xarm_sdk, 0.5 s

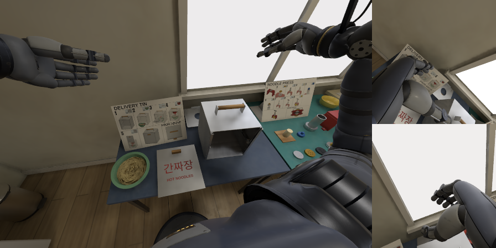R 431 -447 599, 73 42 -54, 61 -75 25, 56, tips 15 13 124, 21 83 126, 4 83 125, -12 82 122, -27 84 109. L 472 34 616, 26 -89 -38, -83 -40 38, 96, tips 15 12 123, 21 -106 124, 4 -106 125, -13 -107 122, -28 -104 102. Base. Head -24 48. Camera 122 -32 733, 61 -27 -75, -41 -91 0
right.set_servo_cartesian([431.1, -446.7, 598.8, 155.5, -53.2, 59.4])
right.set_gripper_position(492)
right.move_thumb(15.2, 12.6, 124.4)
right.move_index(21.0, 83.0, 125.7)
right.move_middle(4.0, 83.4, 125.4)
right.move_ring(-12.4, 81.8, 121.7)
right.move_little(-27.4, 83.6, 109.2)
left.set_servo_cartesian([471.7, 34.4, 616.1, 134.6, -57.6, -23.7])
left.set_gripper_position(850)
left.move_thumb(15.0, 12.0, 123.1)
left.move_index(21.1, -105.6, 124.2)
left.move_middle(4.0, -106.2, 125.3)
left.move_ring(-12.6, -106.9, 121.5)
left.move_little(-28.2, -104.4, 102.2)
base.move(0.0, 0.0, 0.0)
head.move(-24.1, 48.3)

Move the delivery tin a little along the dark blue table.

right.set_servo_cartesian([472.0, -467.3, 516.4, 162.1, -34.1, 62.1])
right.set_gripper_position(444)
right.move_thumb(14.6, 13.9, 123.7)
right.move_index(21.0, 78.7, 125.2)
right.move_middle(4.0, 78.8, 124.8)
right.move_ring(-12.5, 79.6, 121.7)
right.move_little(-27.6, 81.9, 109.6)
left.set_servo_cartesian([472.1, 34.0, 615.9, 134.6, -57.6, -23.7])
